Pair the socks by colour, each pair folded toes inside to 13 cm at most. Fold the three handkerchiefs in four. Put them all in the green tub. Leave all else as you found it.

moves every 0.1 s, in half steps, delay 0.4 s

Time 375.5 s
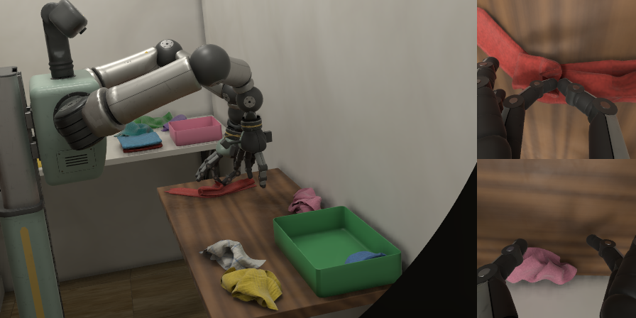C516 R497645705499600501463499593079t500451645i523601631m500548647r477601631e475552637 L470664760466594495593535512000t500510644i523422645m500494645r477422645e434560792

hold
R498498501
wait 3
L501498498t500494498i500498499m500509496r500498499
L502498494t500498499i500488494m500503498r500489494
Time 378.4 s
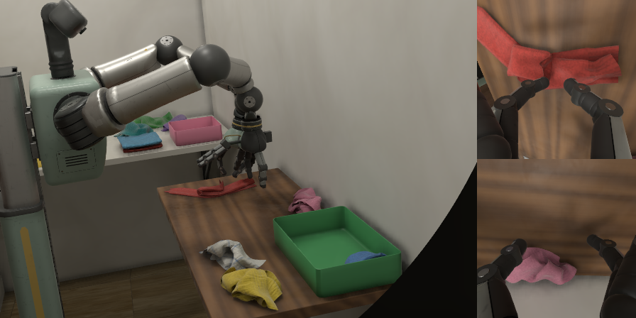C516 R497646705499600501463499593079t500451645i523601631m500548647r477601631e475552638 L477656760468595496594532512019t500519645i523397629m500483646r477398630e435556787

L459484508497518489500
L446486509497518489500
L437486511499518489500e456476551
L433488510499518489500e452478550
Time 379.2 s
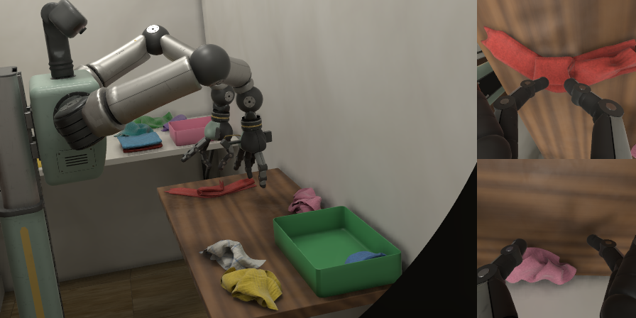C516 R497646705499600501463499593079t500451645i523601631m500548647r477601631e476552638 L462649763481598499598519490019t500519645i523397629m500482646r477398630e421547805

L455502505500514494500
L457504505500514494500
L459504506500514494500
L461506506501514496500
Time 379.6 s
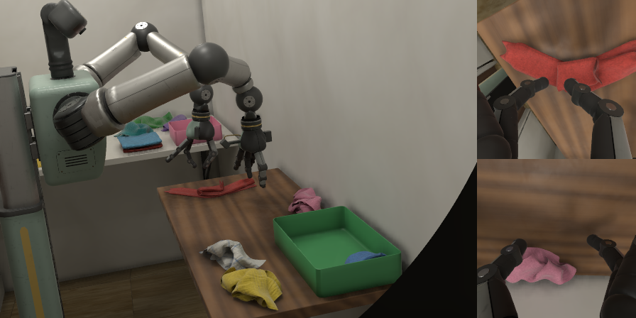C516 R497645705499600500463499593079t500451645i523601631m500548647r477601631e475551638 L451649765488599499597512477019t500519645i523397629m500482646r477398630e412546814

L463508507501512496500
L466510505500512494500
L466512504500512494500
L470512505501512496500
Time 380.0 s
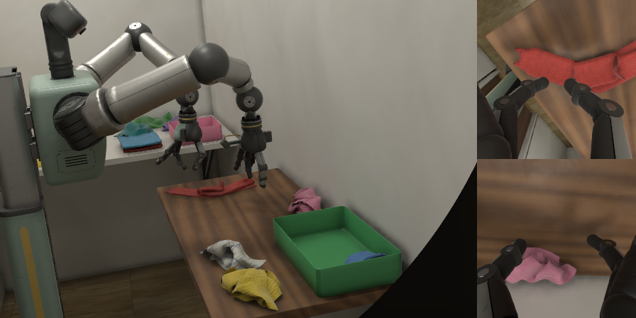C516 R497646705499600501463499593079t500451645i523601631m500548647r477601631e475551638 L442650766492600500594507467019t500519645i523397629m500482646r477398630e407546819

L472512503501510496500e489502510
L477512502499508496500
L479510501499508496500
L481508501501508498500
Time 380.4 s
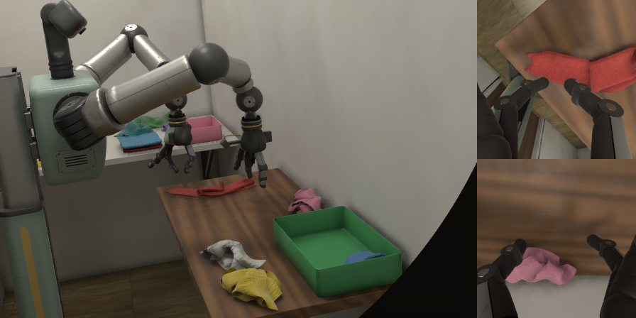C516 R497646705499600500463499593079t500451645i523601631m500548647r477601631e475551638 L435653767496600500591504459019t500519645i523397629m500482646r477398630e402548823

L483508502501506498500
hold
hold
hold
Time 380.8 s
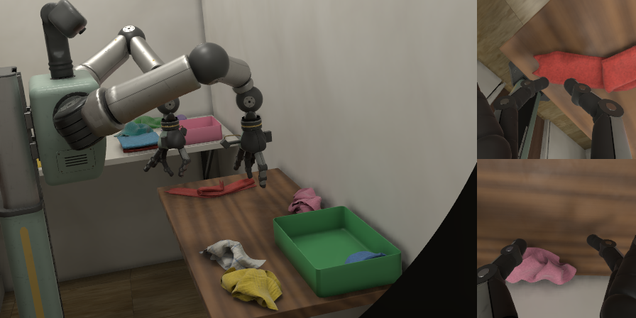C516 R497646705499600500463499593079t500451645i523601631m500548647r477601631e475551638 L431655768499600500588501453019t500519645i523397629m500482646r477398630e400549825

L498512499
L498526499
L496536499
L496538499e515534504
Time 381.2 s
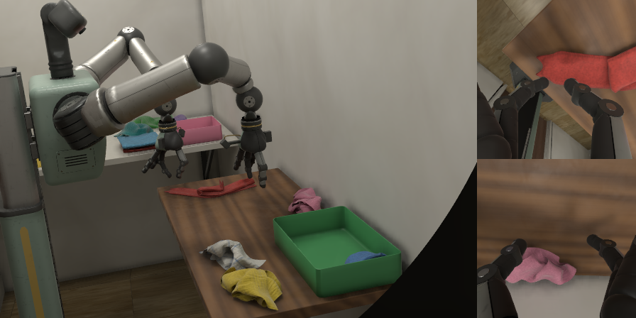C516 R497646705499600500463499593079t500451645i523601631m500548647r477601631e475551638 L430656768500600500588500452019t500519645i523397629m500482646r477398630e399550825

L499536498e515544506
L499528498e511536507
L498516499
hold
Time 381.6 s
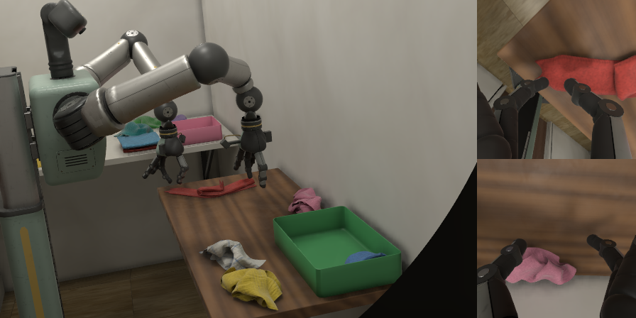C516 R497646705499600500463499593079t500451645i523601631m500548647r477601631e475551638 L430664768499600500588501452019t500519645i523397629m500482646r477398630e402555826

hold
hold
L498500499t500501500
L498502499
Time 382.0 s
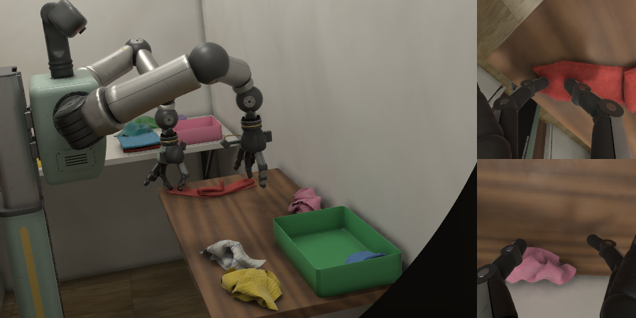C516 R497646705499600500463499593079t500451645i523601631m500548647r477601631e475551638 L430667768499600500588500452019t500519645i523397629m500482646r477398630e404560827

hold
L498504499
hold
L498502499t500499500m500501500
Lm500503499
Lt500495498i500503502m500508497r500502501
Lt500491497i500506505m500513495r500505504
Li500506505m500511496r500507506
L496502499t500493498i500506505m500508498r500506505
Lt500495499i500506505r500504503
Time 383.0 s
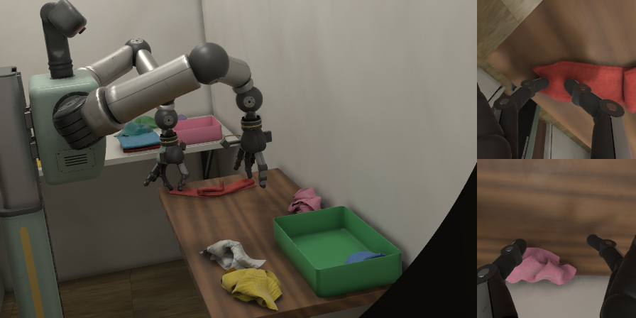C516 R497646705499600501463499593079t500451645i523601631m500548647r477601631e475551638 L430668768500600500588500452017t500519644i523397629m500484646r477398630e404560827

Lt500495499i500507505m500505499r500504503
L498502499i500507505
Lt500496499m500504499
Lt500497500i500504503m500502500r500501501
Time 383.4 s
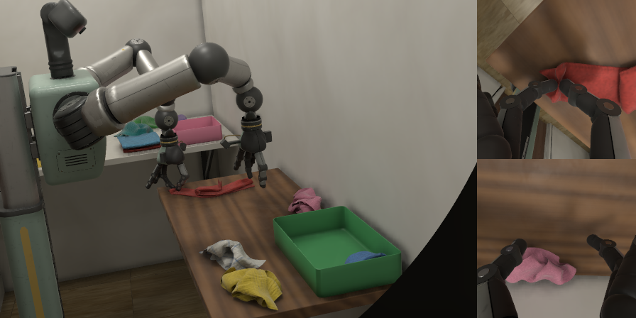C516 R497646705499600500463499593079t500451645i523601631m500548647r477601631e475551638 L430668768500600500588500452001t500512642i523405635m500494643r477407637e404560827

Lt500499501i500501501m500500501
Lt500498500i500497498m500501500r500498499
Lt500495498m500507497
Lt500494498i500498499m500508496r500500499
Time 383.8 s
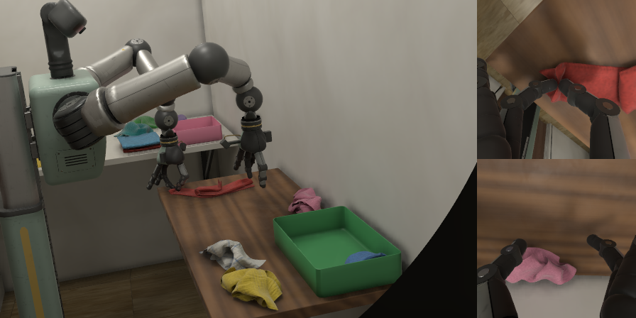C516 R497646705499600501463499593079t500451645i523601631m500548647r477601631e475551638 L430668768500600500588500452000t500512643i523411640m500494643r477410640e404560827

Lm500508496r500501500
Li500501500
hold
Li500502501
Li500506503r500496497
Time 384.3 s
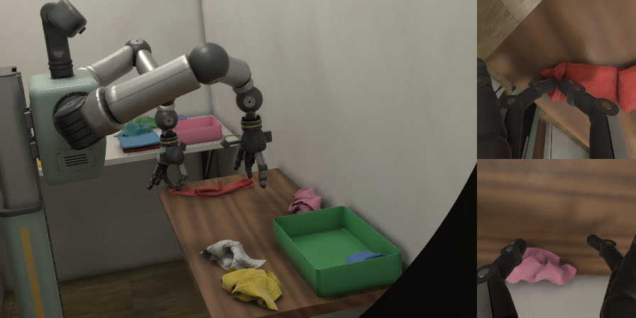C516 R497646705499600501463499593079t500451645i523601631m500548647r477601631e475551638 L430668768500600500588500452000t500511643i523410639m500493644r477413641e404560827

hold
Li500505503
Li500505502
Li500504502
hold
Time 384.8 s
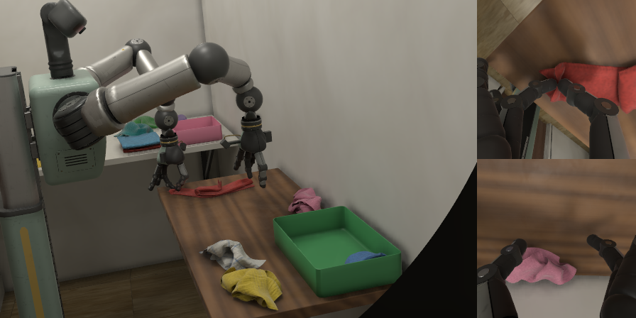C516 R497646705499600501463499593079t500451645i523601631m500548647r477601631e475551638 L430668768500600500588500452000t500511643i523415642m500493644r477416643e404560827

Li500502501
hold
L496502499
L499492498
L501482496500498500500
L506474493500496500500t500494498m500509497
L506470491
L511468490500496500500
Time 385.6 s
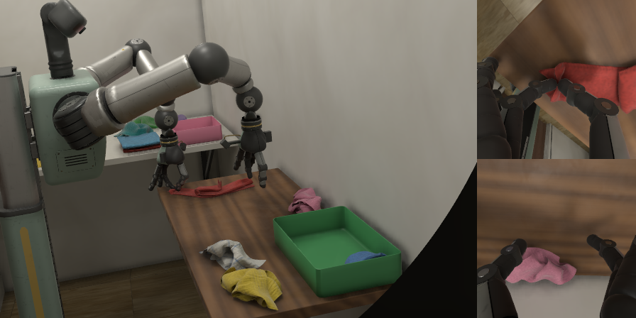C516 R497646705499600501463499593079t500451645i523601631m500548647r477601631e475551638 L430668768500600500588500452000t500511643i523422645m500493644r477416643e404560827

L513468491t500493498
L515472489502496501500m500510496
L516474488502494501500
L521474485501488504500t500492497
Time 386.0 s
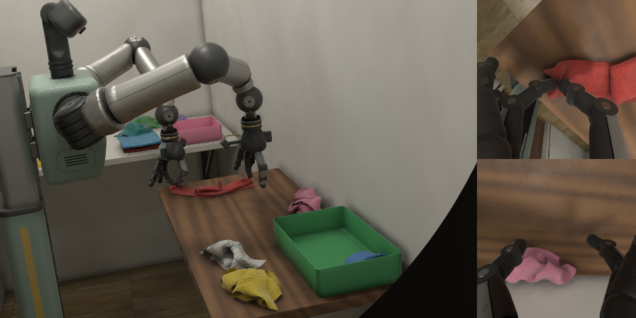C516 R497646705499600500463499593079t500451645i523601631m500548647r477601631e475551638 L431663767500600500589500454000t500511643i523422645m500493645r477416643e403556826

L525474482500484506500m500511495
L530474479500482506500
L534476480500480506500
L536480480502480509500
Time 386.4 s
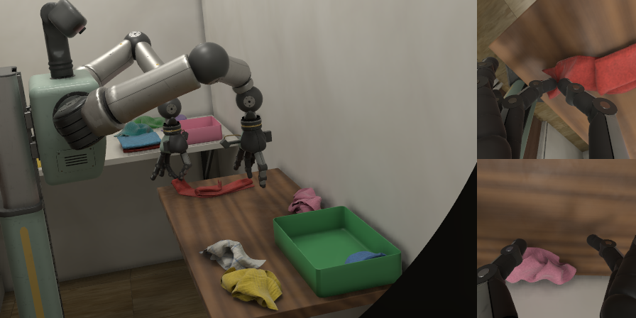C516 R497646705499600500463499593079t500451645i523601631m500548647r477601631e475551638 L435657765499600501591501458000t500510644i523422645m500493645r477416643e406553823

L538484481502482509500e534488465
L537490485502482509500
L536494489500482508500
L533500492500482508500
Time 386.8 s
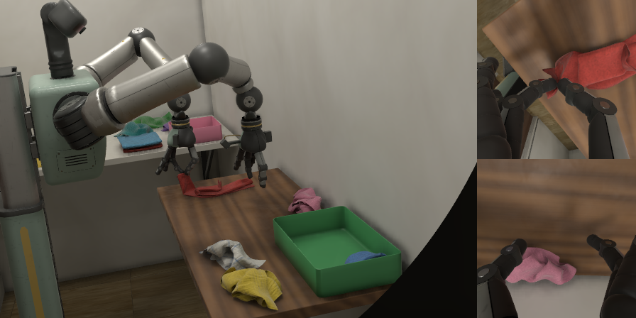C516 R497646705499600500463499593079t500451645i523601631m500548647r477601631e475551638 L442652761493600501596506471000t500510644i523422645m500493645r477416643e412550817

L534504496501482511500
L533508498501484513500
L533510498501484511500e530500464
L529512499501484511500e527492461
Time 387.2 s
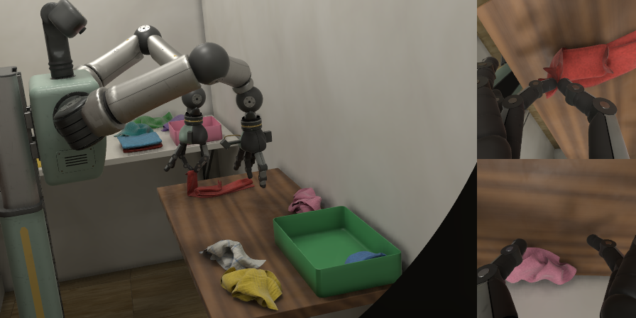C516 R497646705499600501463499593079t500451645i523601631m500548647r477601631e475551638 L450650758487599500598513484000t500510644i523422645m500493645r477416643e418549811

L527510499502484509500e526500465
L525512500500488508500e524510471
L520516501500490508500e525520475
L518518501500492506500e524522477
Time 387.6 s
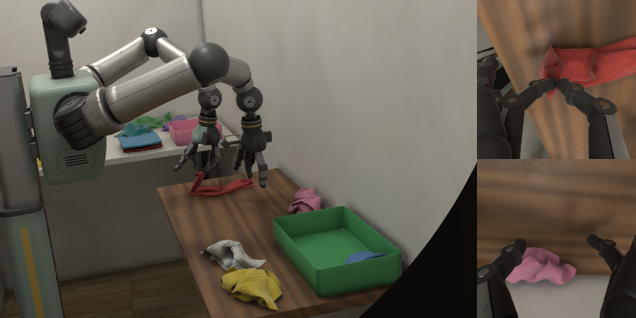C516 R497646705499600500463499593079t500451645i523601631m500548647r477601631e475551638 L458652758478597499597522497000t500510644i523422645m500493645r477416643e424550803

L516520500500494506500
L515520500500494506500
L512520501501494504500
L510520501501496504500
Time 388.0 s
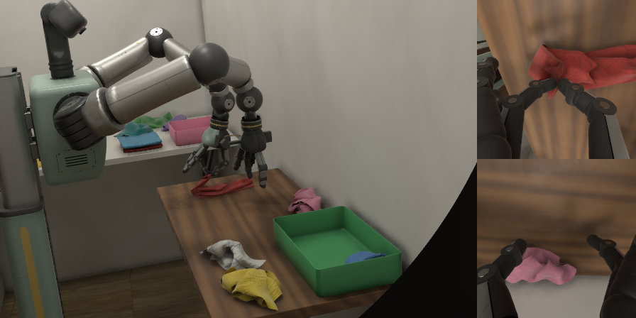C516 R497646705499600501463499593079t500451645i523601631m500548647r477601631e475551638 L463655758471596497596529506000t500510644i523422645m500493645r477416643e429553798

L508518500501496504500
L504510499
hold
hold
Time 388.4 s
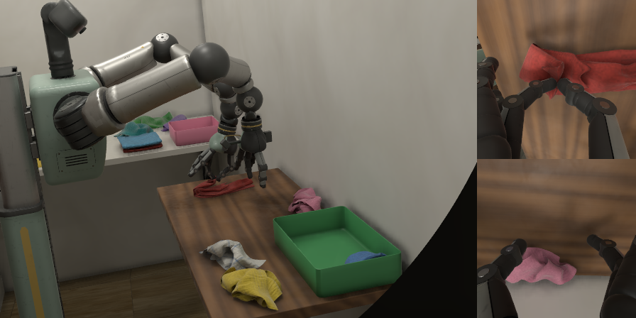C516 R497646705499600501463499593079t500451645i523601631m500548647r477601631e475551638 L466660758467594496594533510000t500510644i523422645m500493645r477416643e433557794

hold
hold
L501500504502494501500
L502500507502490501500
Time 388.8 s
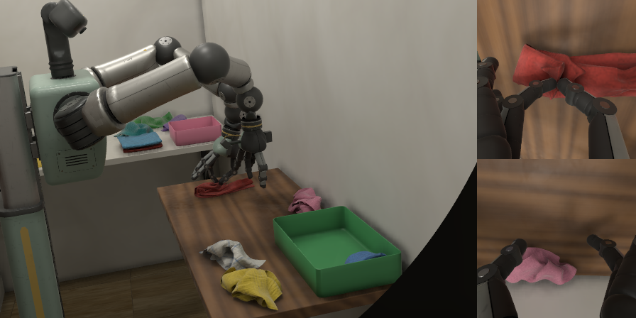C516 R497646705499600501463499593079t500451645i523601631m500548647r477601631e475551638 L467662758466594496593535512000t500510644i523422645m500493645r477416643e434558793

L502500507504490501500
L504500507504490501500
hold
hold
